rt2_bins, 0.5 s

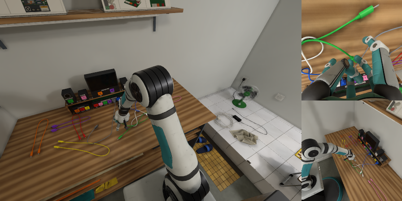R 608 143 52, 27 20 -94, 75 57 34, 21, tips 0 28 100, 55 -18 153, 10 9 147, -11 8 147, -55 -18 153. Base. Camera 18 154 783, 67 -30 -68, -41 -91 0

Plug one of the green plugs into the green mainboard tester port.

0 135 124 129 129 128 95 244 128 128 128 128 128 128 128 128 128 128 128 128 128 128 128 128 128 128
